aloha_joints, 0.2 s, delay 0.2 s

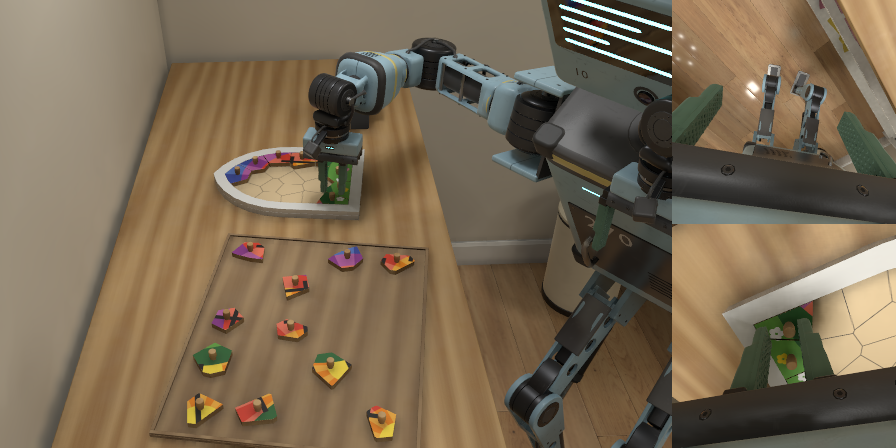R joints 134 107 -95 118 -90 97 -24, 314 -553 60, 1 0 -100, 56 -83 1, 27. L joints 139 27 -61 114 -58 115 -81, 350 107 289, 0 0 -100, 0 -100 0, 110. Torso joints 334. Base. Camera 1142 413 915, -52 -61 -60, -75 66 -1
[2.434, 0.469, -1.059, 1.993, -1.008, 2.008, -1.416, 1.00, 2.332, 1.874, -1.652, 2.055, -1.574, 1.690, -0.417, 0.24, 0.334, 0.000, 0.000, 0.000]

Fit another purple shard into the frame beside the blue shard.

[2.434, 0.469, -1.059, 1.993, -1.008, 2.008, -1.416, 1.00, 2.299, 1.729, -1.634, 2.115, -1.540, 1.668, 0.051, 0.24, 0.334, 0.000, 0.000, 0.000]
